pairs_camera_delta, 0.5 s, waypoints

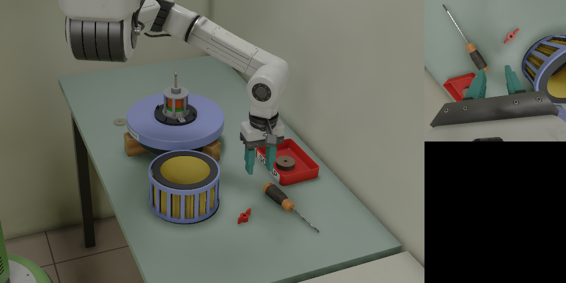R 116 61 1552, -3 84 55, -95 15 -28, 42. Base. Camera 998, 3 -84 -54

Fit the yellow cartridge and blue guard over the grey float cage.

position x=-98 y=-13 z=-52 rotation rx=-1.5 ry=+33.5 rz=+21.8 | base forward=+0 left=+0 turn_left=+0.0
